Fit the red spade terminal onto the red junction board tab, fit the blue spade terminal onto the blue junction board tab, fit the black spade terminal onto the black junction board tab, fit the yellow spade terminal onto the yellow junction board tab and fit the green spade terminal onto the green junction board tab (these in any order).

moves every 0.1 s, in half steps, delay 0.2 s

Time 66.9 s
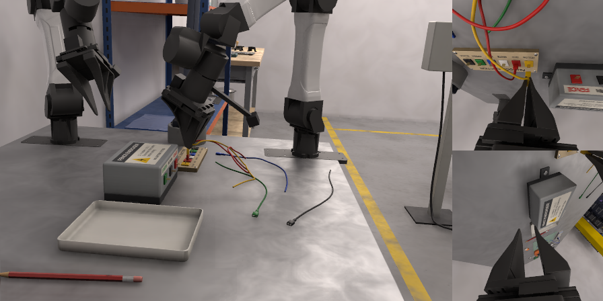C517 R442549465528582450595468501023 L483566474453587517465500406004

L496512501505502504500
L491520502509504505500
L492520503
hold
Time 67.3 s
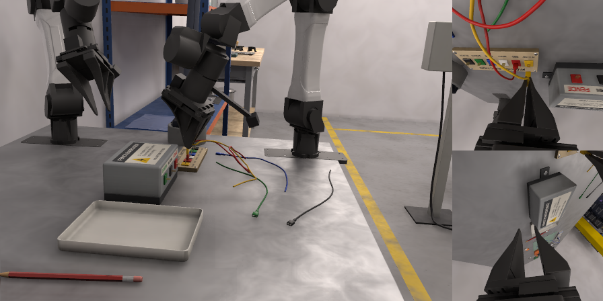C517 R442549465528582450595468501023 L482567474452586518465500406004

L498506501
hold
hold
hold
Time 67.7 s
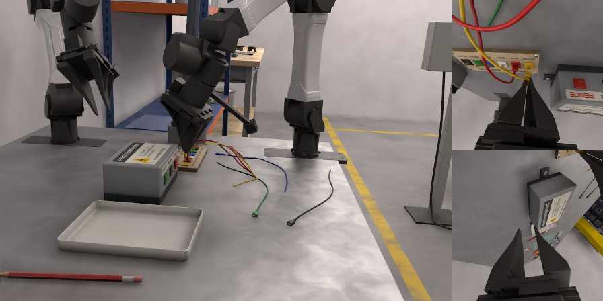C517 R442549465528582450595468501023 L481569475451585521464502407004

hold
hold
hold
L500506503
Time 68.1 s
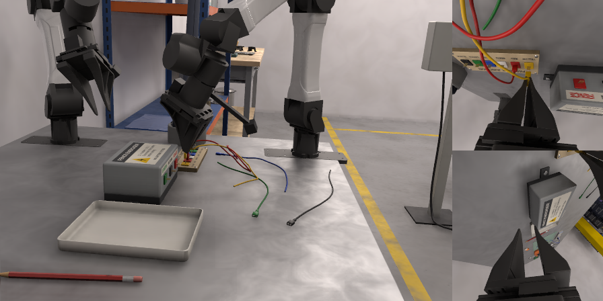C517 R442549465528582450595468501023 L482569475451585521464502407004

L498508504501502502500
L498510501
L500510500
L500510503
L502510503502500499500
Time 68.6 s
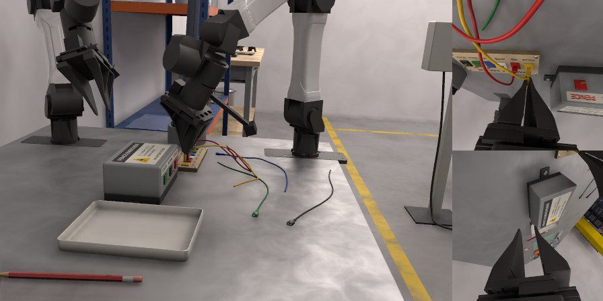C517 R442549465528582450595468501023 L481569475450584521464502407004

L511516504504500495500
L516522508504500492500
L519522508
hold
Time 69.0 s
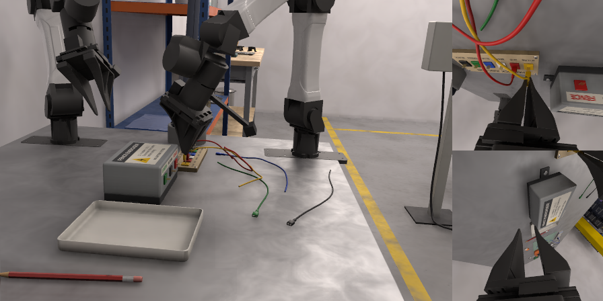C517 R442549465528582450595468501023 L481570475450584521464502407004

hold
L518522507504500489500
L522526509
L530530510506498485500
L535530513508498484500
L538528514507498482500
L539528515
L539528515507496482500
hold
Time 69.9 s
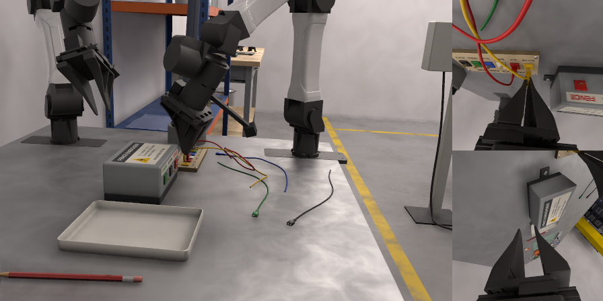C517 R442549465528582450595468501023 L481570475450584521464502407004

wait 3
L543540517507498477500
L554556521510498470500
L580578529514496459500
L609600540519496445500
L637620554523496432500
L662636563525496421500
L662632563525496421500
L660628561
hold
L655624557523496425500
L627608547520496437500
L594588531513496452500
